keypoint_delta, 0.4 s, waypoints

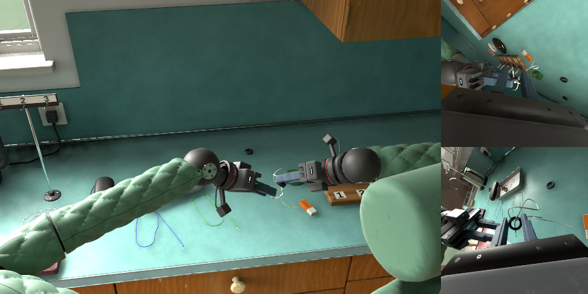R 155 730 925, -80 47 37, 59 56 58, 28. L 106 732 880, 77 58 26, -59 50 64, 26. Camera 889, -1 56 83, 100 2 0

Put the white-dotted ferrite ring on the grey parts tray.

R500500501517516515484486484 L543532509502490515505478530
